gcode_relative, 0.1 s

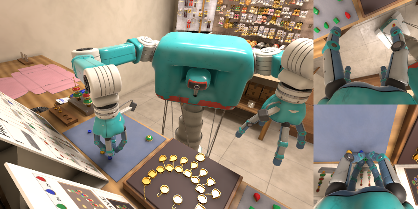R 568 -207 47, 1 1 -100, 94 34 1, 8, tips 0 -10 123, 9 0 123, 0 11 123, -12 0 123. L 486 203 120, -1 0 -100, 0 -100 0, 126, tips 0 73 123, 73 0 123, 0 -73 123, -73 0 123. Base. Camera 893 -3 431, -83 -20 -53, -25 97 3

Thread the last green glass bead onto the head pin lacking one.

T1 G91 G1 X-15.9 Y-19.0 Z10.8 A0.0 B0.0 C0.0 S0.0
